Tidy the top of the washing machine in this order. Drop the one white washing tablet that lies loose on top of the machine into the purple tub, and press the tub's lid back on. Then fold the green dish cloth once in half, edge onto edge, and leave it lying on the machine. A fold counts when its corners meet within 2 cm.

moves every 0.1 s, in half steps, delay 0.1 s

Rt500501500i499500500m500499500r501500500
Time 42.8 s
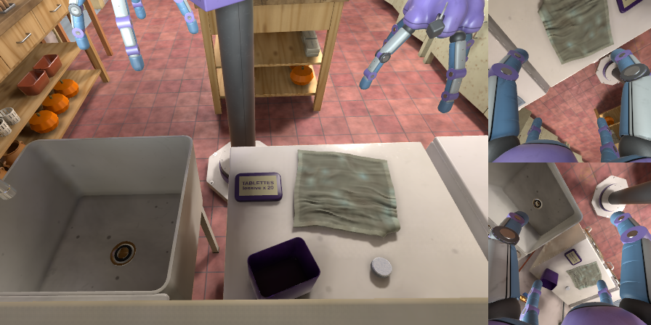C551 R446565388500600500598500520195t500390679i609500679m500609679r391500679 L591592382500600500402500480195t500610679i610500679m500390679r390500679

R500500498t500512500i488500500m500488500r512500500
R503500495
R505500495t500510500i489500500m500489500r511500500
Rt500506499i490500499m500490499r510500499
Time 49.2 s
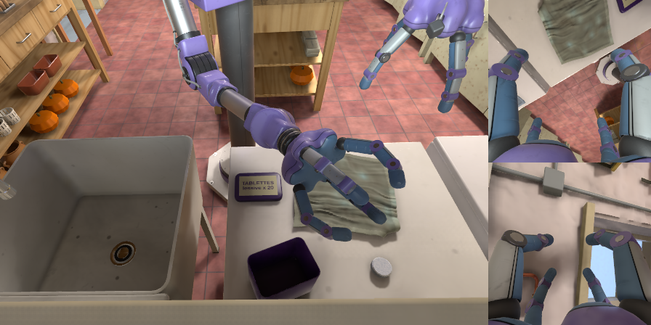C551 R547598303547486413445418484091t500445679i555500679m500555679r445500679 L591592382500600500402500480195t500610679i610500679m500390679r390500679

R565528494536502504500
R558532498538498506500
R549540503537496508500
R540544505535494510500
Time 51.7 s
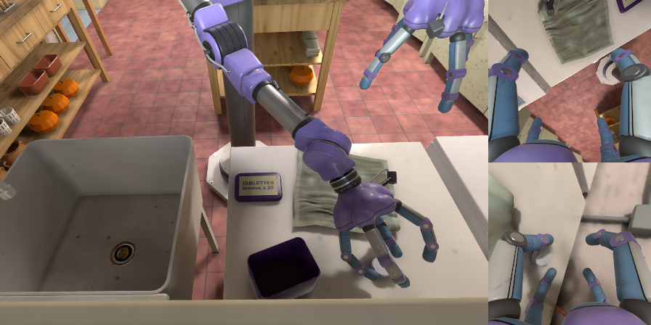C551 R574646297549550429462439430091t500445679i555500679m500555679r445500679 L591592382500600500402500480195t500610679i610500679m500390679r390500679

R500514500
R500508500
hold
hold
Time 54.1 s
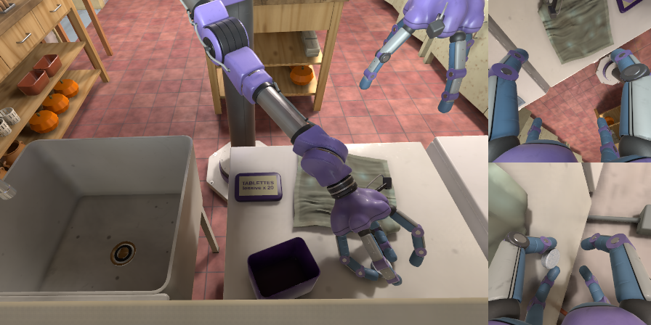C551 R573652298549551429462439430067t500454677i541500676m500541676r458500676 L591592382500600500402500480195t500610679i610500679m500390679r390500679

R500500500t500506499i494500499m500494499r507500499
R498502502t500506499i495500499m500495499r507499499
Rt500506499i494500499m500494499
R498502500t500506499i495500499m500495499r507498498
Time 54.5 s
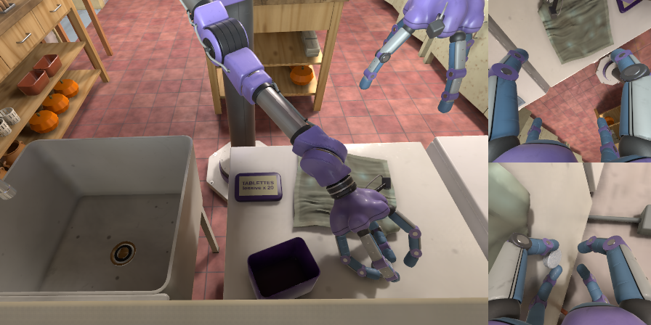C551 R573652298549551429462439430056t500459676i534500674m500534674r463502676 L591592382500600500402500480195t500610679i610500679m500390679r390500679

Rt500506499i496500500m500496500r508498498
Rt500507499i497500500m500497500
Ri497500500m500497500r509497498
Rt500507499i497500500m500497500r509496498
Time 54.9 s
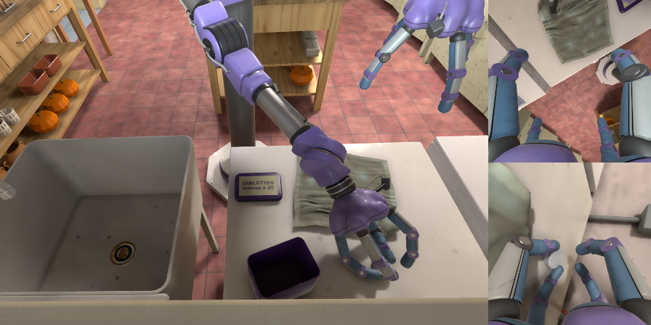C551 R573652298549550429462439430049t500461677i530500674m500530674r464504676 L591592382500600500402500480195t500610679i610500679m500390679r390500679

Rt500508498i497500500m500497500r510495497
Ri497500500m500497500r510495497
Rt500509497i497500499m500497499r511495496
hold
hold
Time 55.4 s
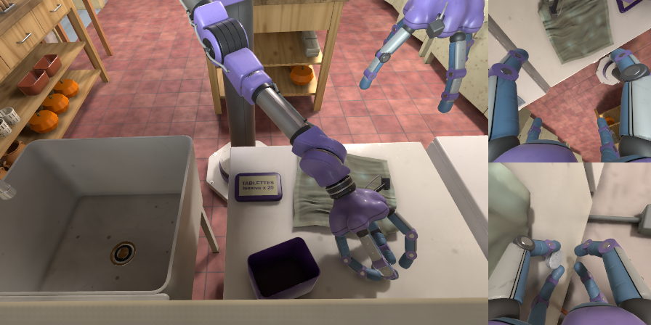C551 R573652298549550429462439430044t500463677i526500674m500526674r465506676 L591592382500600500402500480195t500610679i610500679m500390679r390500679

R500496502t500508498i498500500m500498500r512493497
R500492502
R499486504
R497478503
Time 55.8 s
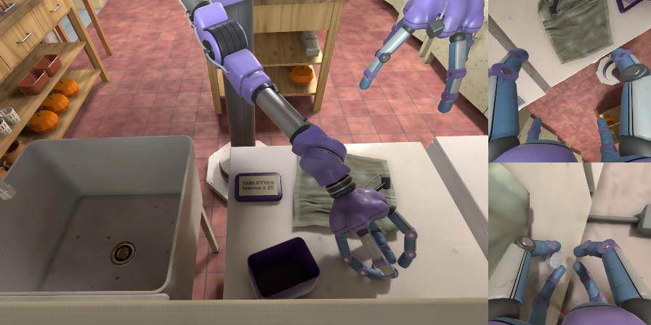C551 R573652298549551429462439430041t500463678i524500673m500524673r466507677 L591592382500600500402500480195t500610679i610500679m500390679r390500679

R497474505
R495474505
R497480505i501500501m500501501r509493497
R497486503i502500501m500502501
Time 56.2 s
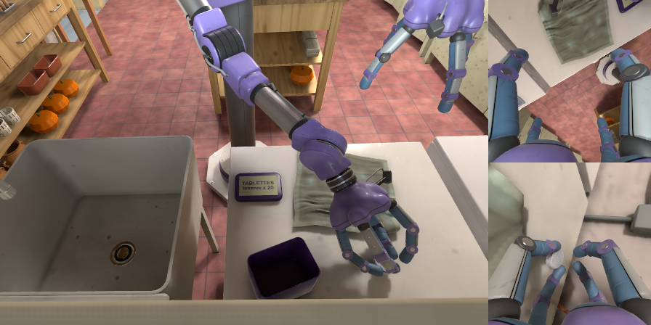C551 R572647299549551429462439430041t500463678i523500673m500523673r466508677 L591592382500600500402500480195t500610679i610500679m500390679r390500679

Rt500507497r508492497
Rt500506498i503500501m500503501r507492497
Ri503500501m500503501
hold
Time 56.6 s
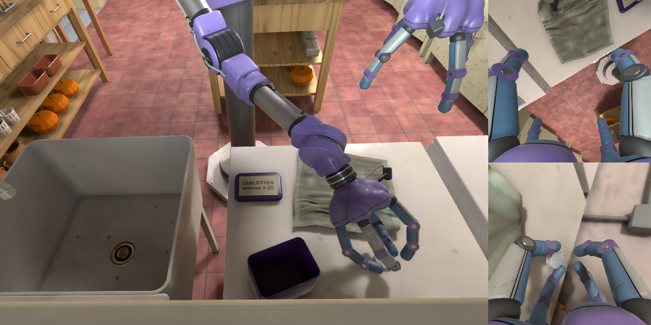C551 R572645299549551429462439430042t500463678i525500674m500525674r466507678 L591592382500600500402500480195t500610679i610500679m500390679r390500679

Ri501500500m500501500r508493497
R498494500t500508497i498500499m500498499r510493496
R492486498502502500500i496500499m500496499r511493496
R482472496504504501500t500509496i496500498r512493495
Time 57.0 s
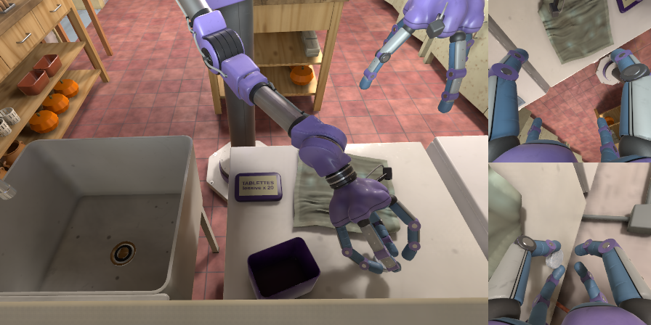C551 R572645299549550429462439430044t500463679i527500675m500527675r465507678 L591592382500600500402500480195t500610679i610500679m500390679r390500679

R475454494505504503500m500497499
R464440494505506503500t500508497i501500500m500501500r510493496
R457430492507508504500t500507497i502500501r509492497
R449432491509508504500
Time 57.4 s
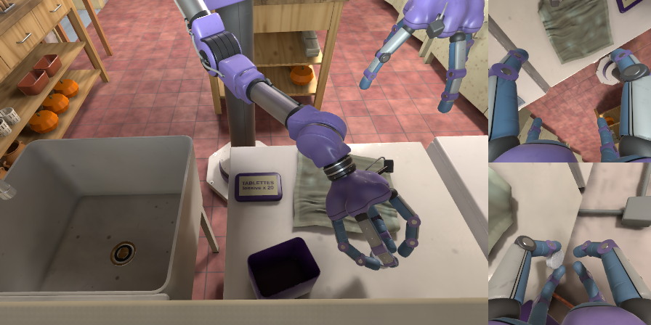C551 R566636299546553429461441430040t500464678i523500673m500523674r466508677 L591592382500600500402500480195t500610679i610500679m500390679r390500679

R441432489509510506500
R431444489509510506500i499500500r510492496
R421454485511512506500t500508497m500499500r511492496
R416470483511512506500
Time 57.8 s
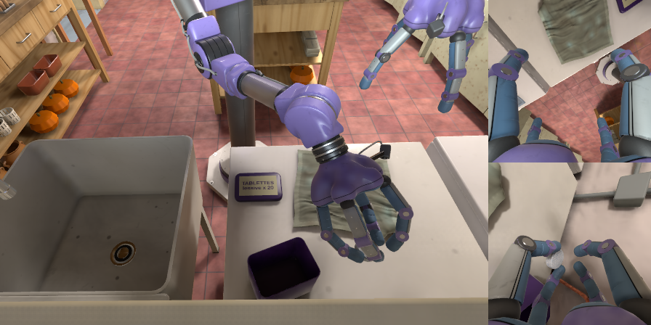C551 R554623297539559430458444429042t500464678i525500674m500525674r466508677 L591592382500600500402500480195t500610679i610500679m500390679r390500679

R413482485511510506500
R415494487509510504500r510492496
R415498485509510504500t500507497i501500500m500501500r509492496
R417506486509508504500t500506498i502500501r508492497
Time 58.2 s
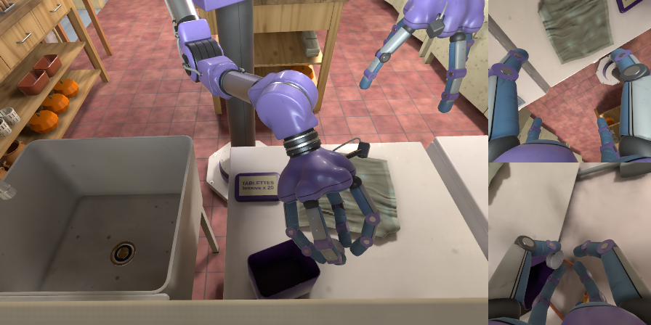C551 R536618294532566432455447428041t500464678i524500674m500524674r466508677 L591592382500600500402500480195t500610679i610500679m500390679r390500679

R423508487507508504500m500502501
R439516491505506503500
R461522493505504503500t500507497m500501500r509492497
R479530495
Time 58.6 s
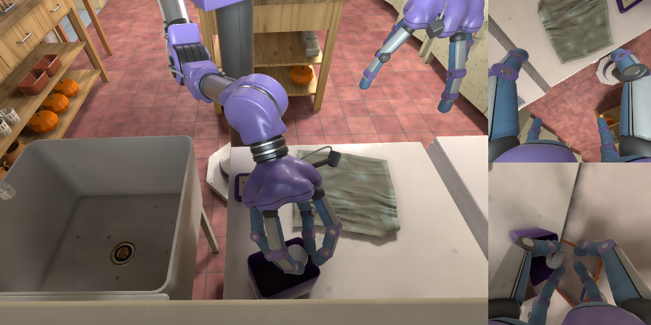C551 R520620291527570434452450428043t500463678i525500675m500526675r466508677 L591592382500600500402500480195t500610679i610500679m500390679r390500679

R492532498
R498528502
R500520500t500507497i499500499m500499500
R500510500t500508497i498500499m500498500r511492496
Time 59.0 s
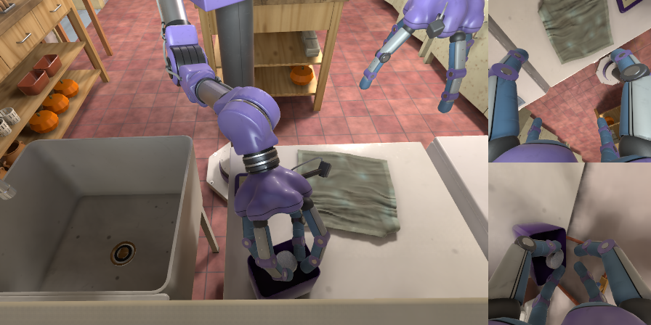C551 R517626291525571435452451428043t500463678i526500675m500526674r466508677 L591592382500600500402500480195t500610679i610500679m500390679r390500679

Rm500498499
R500500500
hold
Rt500507497i501500500m500501500r509492496
Rm500502501r509493496
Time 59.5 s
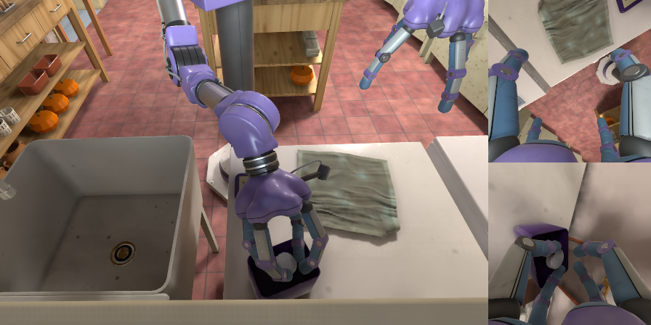C551 R517628291525571435452451428040t500464678i524500674m500524673r466508677 L591592382500600500402500480195t500610679i610500679m500390679r390500679

Rt500502498i507500502m500507502r503493498
Rt500493500i517500504m500517504r493493500
Rt500488501i523500505m500523505r486493502
Rt500488501i520500504m500520504r486496502
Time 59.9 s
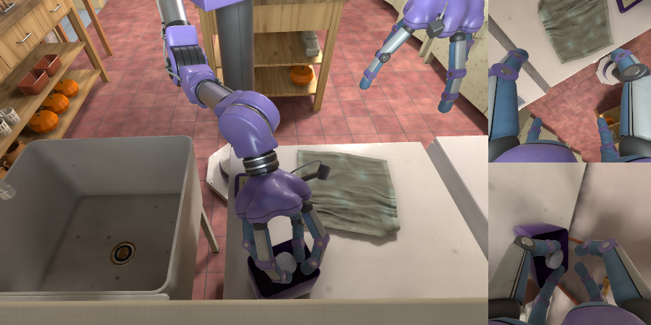C551 R517628291525571435452451428049t500461678i530500675m500530675r464505677 L591592382500600500402500480195t500610679i610500679m500390679r390500679

Ri512500502m500512502r489497502
Rt500497500r495499500
hold
Rt500501500
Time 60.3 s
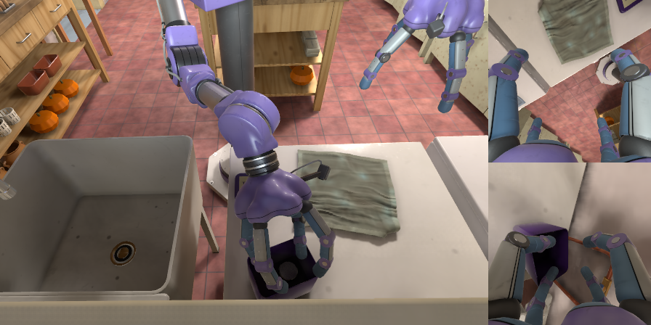C551 R517628291525571435452451428080t500449679i549500679m500549679r450500679 L591592382500600500402500480195t500610679i610500679m500390679r390500679

hold
hold
R500498500
hold
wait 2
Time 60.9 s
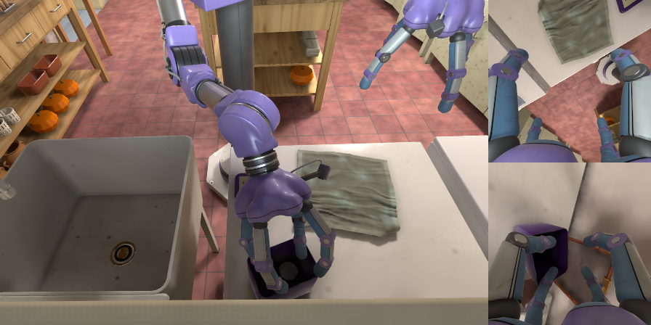C551 R517627291525571435452451428079t500450679i549500679m500550679r450500679 L591592382500600500402500480195t500610679i610500679m500390679r390500679

R500498500
hold
R500496500
R500494502
R499482504
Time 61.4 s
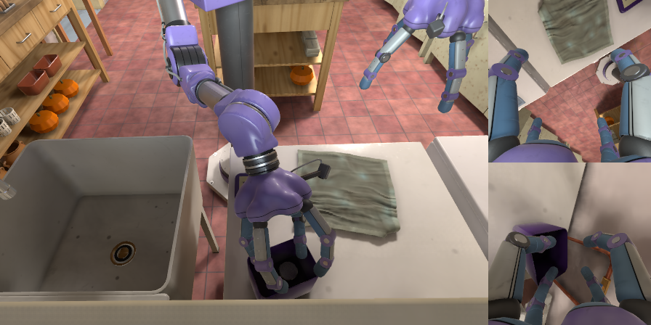C551 R517627291525571435452451428079t500450679i549500679m500550679r450500679 L591592382500600500402500480195t500610679i610500679m500390679r390500679

R496470507
R496456509
R495454511
R498462508
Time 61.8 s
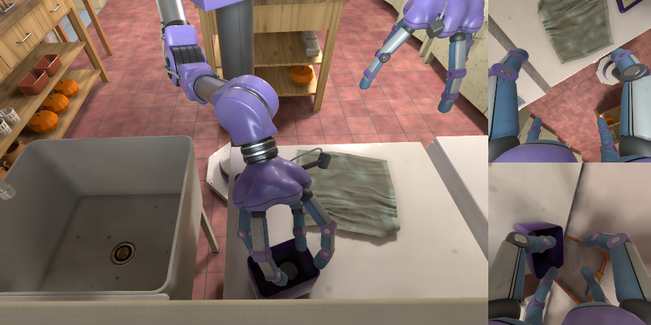C551 R517620293525571434452450428079t500450679i549500679m500550679r450500679 L591592382500600500402500480195t500610679i610500679m500390679r390500679

R499474506
hold
R500496502
R500500500
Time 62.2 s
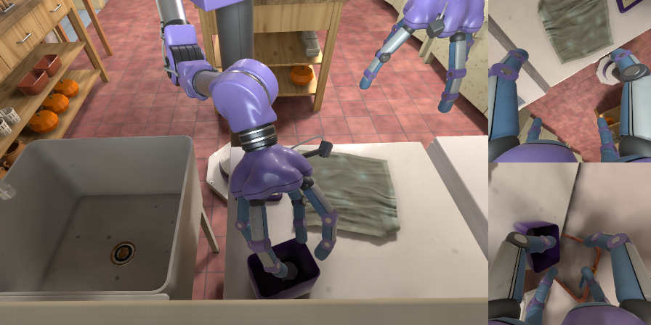C551 R516615294525571435452450428079t500450679i549500679m500550679r450500679 L591592382500600500402500480195t500610679i610500679m500390679r390500679

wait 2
R498500510500498502500
R497500522501496506500
R492500543502490511500
R491500561503484515500
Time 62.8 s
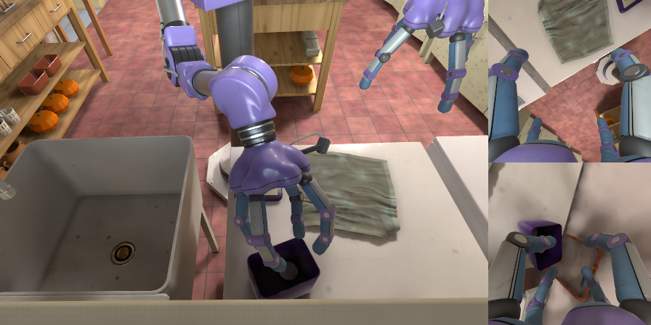C551 R516615297525572435455449427079t500450679i549500679m500550679r450500679 L591592382500600500402500480195t500610679i610500679m500390679r390500679

R485502579506480520500
R485502587507476522500
R487506587507474522500
R486508581507474522500
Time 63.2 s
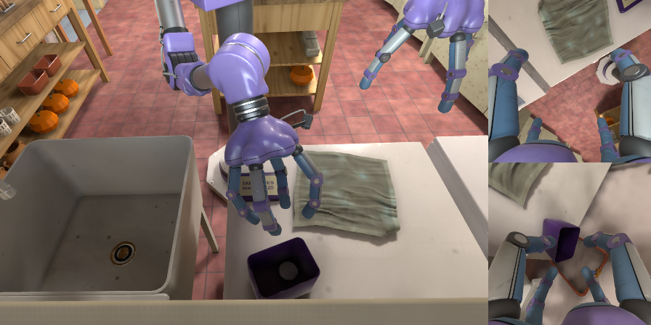C551 R513615314524577441474446420079t500450679i549500679m500550679r450500679 L591592382500600500402500480195t500610679i610500679m500390679r390500679

R488510575507474522500
R488510571508472520500
R488512573508472520500
R488512571508472520500
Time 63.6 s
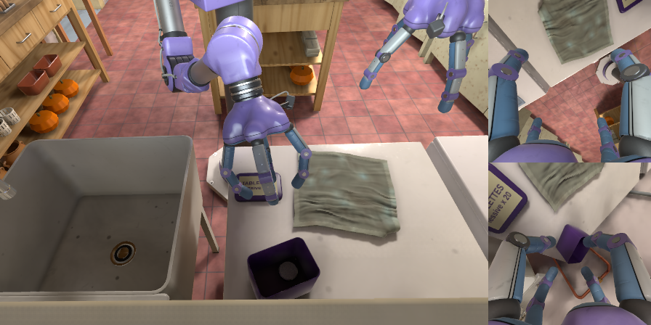C551 R510617330522583448498447415079t500450679i549500679m500550679r450500679 L591592382500600500402500480195t500610679i610500679m500390679r390500679

R490512565508474518500
R490510555507478516500
R494506538506484511500
R497504524505490507500
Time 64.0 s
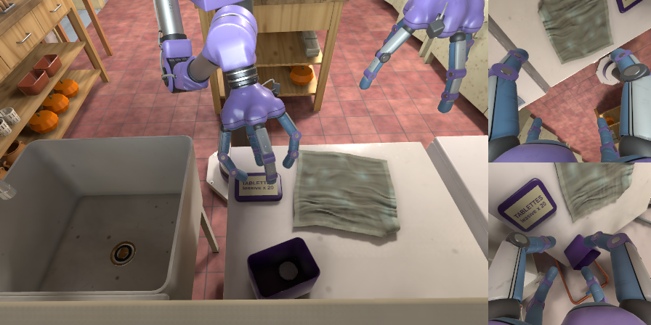C551 R508620343520587455519451415079t500450679i549500679m500550679r450500679 L591592382500600500402500480195t500610679i610500679m500390679r390500679

hold
hold
R500500500
hold
hold
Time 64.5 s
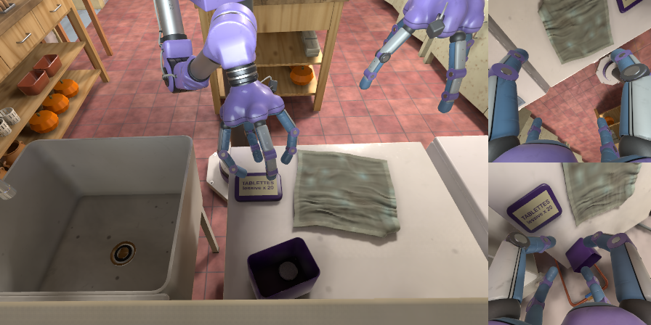C551 R507620345520588457522453415079t500450679i549500679m500550679r450500679 L591592382500600500402500480195t500610679i610500679m500390679r390500679

Rt500497501i505500501m500503501r495500502
Rt500482504i522500503m500517504r477500504
Rt500466505i554500501m500539504r443500500
Rt500453501i582500484m500548500r426500489
Rt500460497i574500476m500545496r433500480
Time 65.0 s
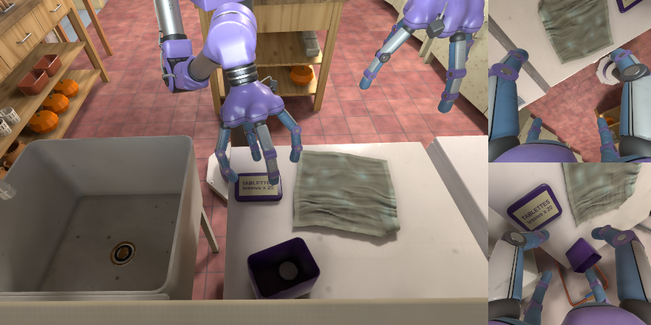C551 R507620345520588457522453415128t500426684i583500684m500574684r415500683 L591592382500600500402500480195t500610679i610500679m500390679r390500679

Rt500473495r455500478
Rt500487497i519500487
Rt500494498i507500494r489500491
hold
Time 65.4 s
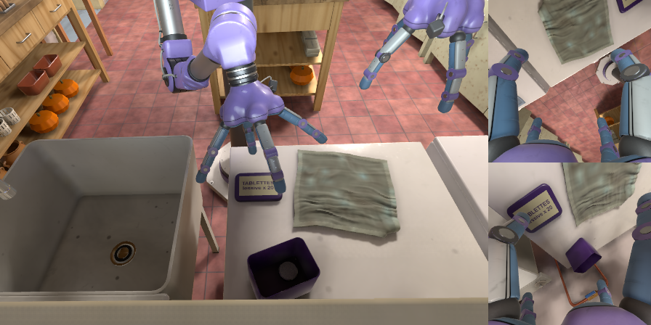C551 R507620345520588457522453415195t500391679i643500660m500609679r358500661 L591592382500600500402500480195t500610679i610500679m500390679r390500679

hold
R500500502500498502500t500514500m500488500
R499502504501492504500t500513500
R501504506502484509500t500512500
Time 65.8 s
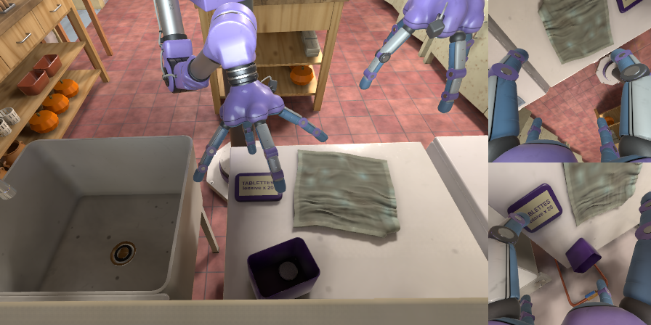C551 R507620345520588457524453415186t500397679i645500658m500603680r355500658 L591592382500600500402500480195t500610679i610500679m500390679r390500679

R500504508502478511500t500506500m500490499
R499504512501474515500t500505500m500490500
R497504514500470516500t500504500
R497506516502468517500t500506500m500496500
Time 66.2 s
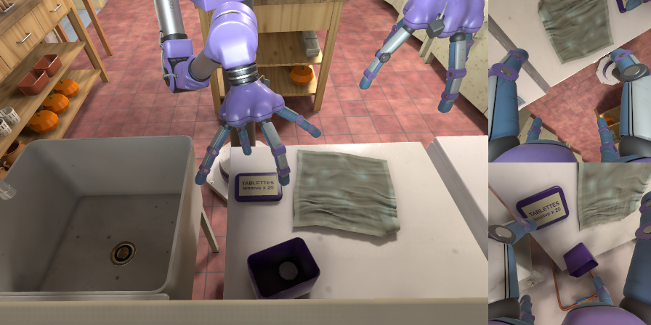C551 R507621347519590461542457420163t500407679i646500658m500590679r354500658 L591592382500600500402500480195t500610679i610500679m500390679r390500679

R497506516502468517500t500497500m500497500
R499506514502468517500t500501501i496500503m500491501r504500503
R499506514500466516500t500502500i501500500m500499500r499500500
R499506514501466515500t500503500i501500500m500498500r499500500
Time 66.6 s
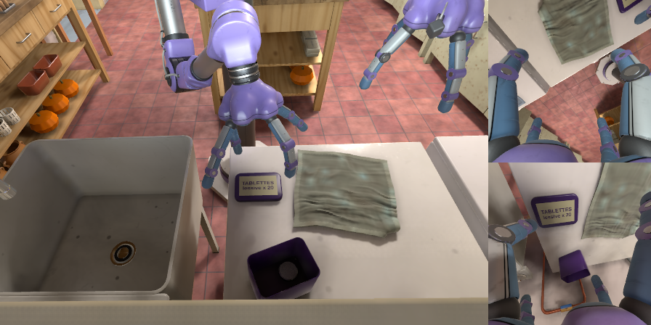C551 R507622351516593466564464432156t500408680i644500659m500584680r356500659 L591592382500600500402500480195t500610679i610500679m500390679r390500679

R499506516501468515500t500507500i498500502m500493500r502500502
R497506516499468512500t500501499i500500499m500503499r499500500
R497508516499466512500
R497508516499466512500i503500497
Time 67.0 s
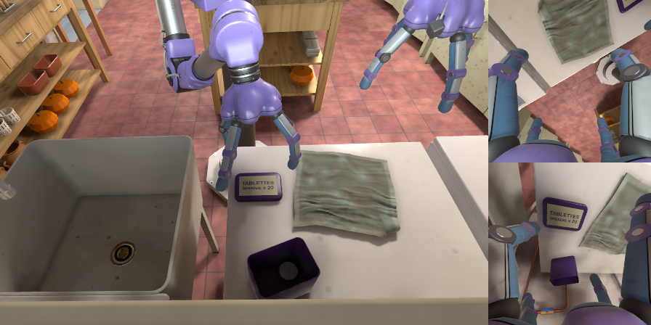C551 R506624354515594469582471451149t500414679i641500662m500582679r358500661 L592592382500600500402500480195t500610679i610500679m500390679r390500679

R499506514499466512500i503500497
R499512512499466512500m500501500
R498520510501468513500i503500497
R499532506505468513500i506500494
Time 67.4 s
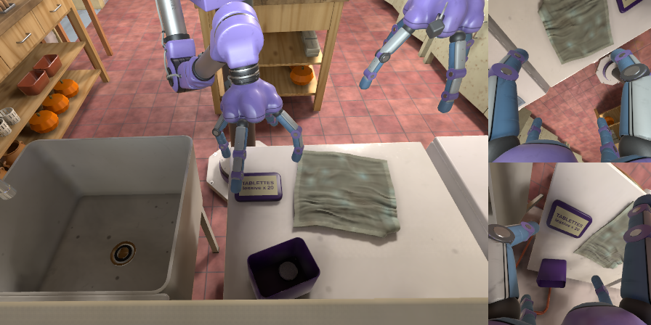C551 R506626357514595473594479474155t500413679i639500663m500587679r355500659 L591592382500600500402500480195t500610679i610500679m500390679r390500679

R500540502509470514500i507500494
R500544500512472513500
R502540500510476510500
R500528500507484508500
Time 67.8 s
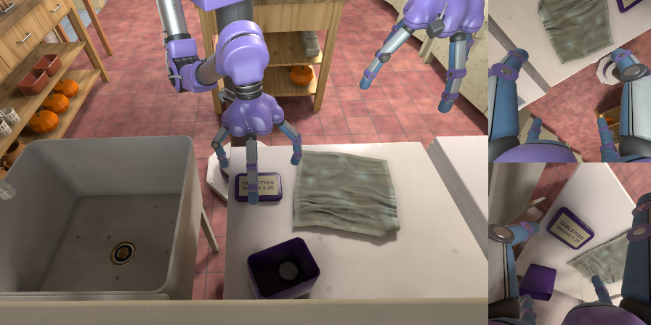C551 R505634358509598481599489494155t500413679i644500660m500587679r355500659 L591592382500600500402500480195t500610679i610500679m500390679r390500679

R500518500503490505500
hold
hold
R500500500500500500500
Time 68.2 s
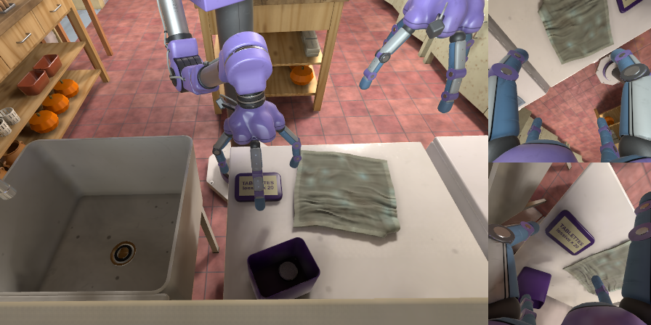C551 R505637358508598484600492500155t500413679i645500659m500587679r355500659 L591592382500600500402500480195t500610679i610500679m500390679r390500679

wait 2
R500506500502500500500t500502500m500497500r499500499
R500514498503500503500t500506501i499500501m500491501r501500501
R498528498505500505500t500502500i501500499m500497500r499500499
R498538498505500507500t500506501i499500500m500492501r501500500
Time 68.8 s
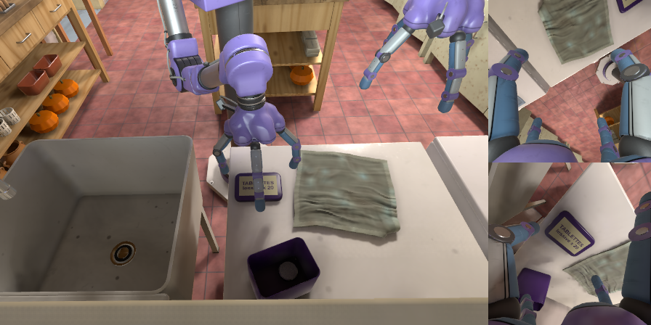C551 R505639358507599486600493500151t500414679i645500659m500585679r355500659 L591592382500600500402500480195t500610679i610500679m500390679r390500679

R498546500507500508500t500499500i501500499m500498500r498500498
R500546498507500508500t500504500i499500500m500492500r501500500
R500542498505500505500t500499499i503500497m500504499r497500497
R500536500i505500496r495500496
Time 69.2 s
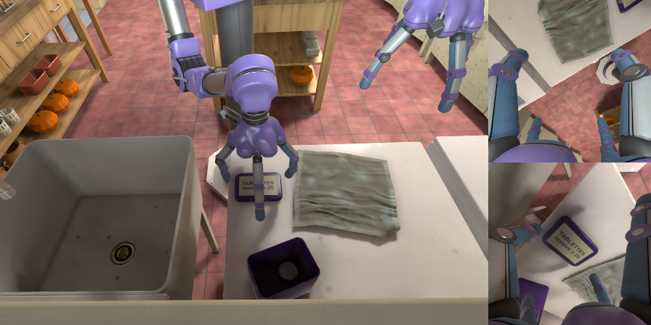C551 R505648358502600490600498500142t500417679i642500662m500579679r358500662 L591592382500600500402500480195t500610679i610500679m500390679r390500679

R498530500500502502500t500498500i505500496m500506500r492500493
R500526500r495500496
R500524500500500500500i504500496r496500496
R500522500i502500498r499500499
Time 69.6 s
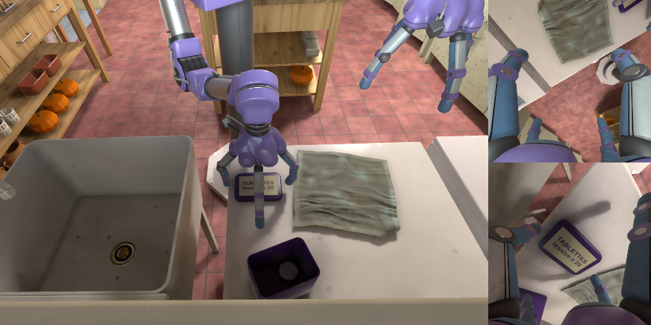C551 R505654357500600491600500499147t500417679i644500660m500583679r355500658 L591592382500600500402500480195t500610679i610500679m500390679r390500679

R500516500
R500510500
hold
hold
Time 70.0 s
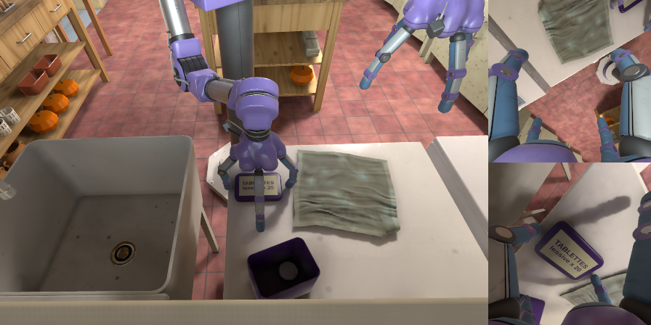C551 R505658357500600492600500500147t500417679i646500658m500583679r354500657 L591592382500600500402500480195t500610679i610500679m500390679r390500679

R500502500
hold
Rm500499500
Rt500512500m500488500
hold
Rm500488500
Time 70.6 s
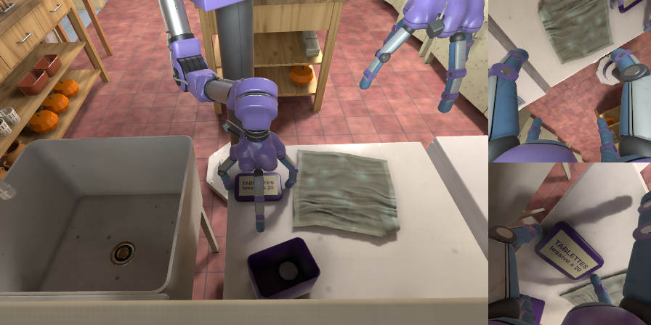C551 R505658357501600491600499500141t500420679i646500658m500581679r354500657 L591592382500600500402500480195t500610679i610500679m500390679r390500679

Rt500497500m500488500
Rt500502500i499500501m500494500r502500502
R502502500t500508499i493500506m500487499r506500505
Rt500519498m500478497r507500506
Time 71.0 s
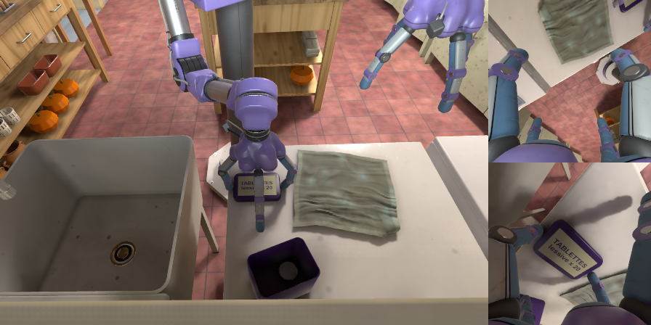C551 R505658357501600491600499500132t500420679i645500658m500571679r354500658 L592592382500600500402500480195t500610679i610500679m500390679r390500679

Rt500518498i492500506m500478497r508500506
Rt500518499i492500506m500476497r508500506
Ri492500506r508500506
Ri492500505r508500505
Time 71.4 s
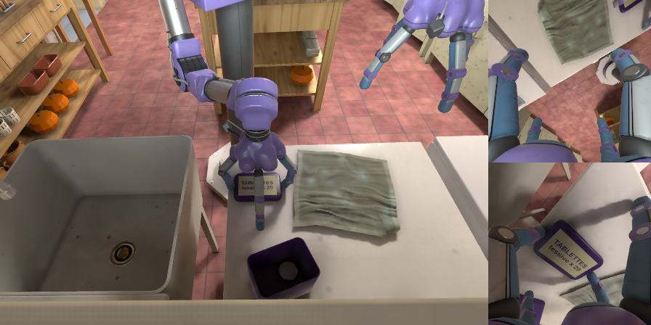C551 R505658357501600491600499500125t500425678i636500666m500570678r364500665 L591592382500600500402500480195t500610679i610500679m500390679r390500679

Ri492500505r508500505
Ri492500505r508500505
Ri492500505r508500505
Ri492500505r509500505
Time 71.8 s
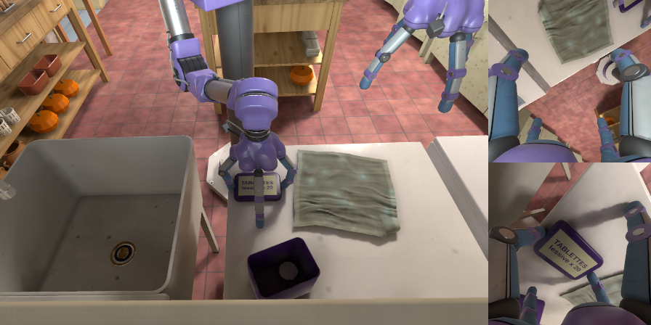C551 R505658357501600492600499500125t500425679i629500670m500570678r373500672 L591592382500600500402500480195t500610679i610500679m500390679r390500679

R500500500
R498494500
R498484500500500500500r504500502
R500470498498500498500
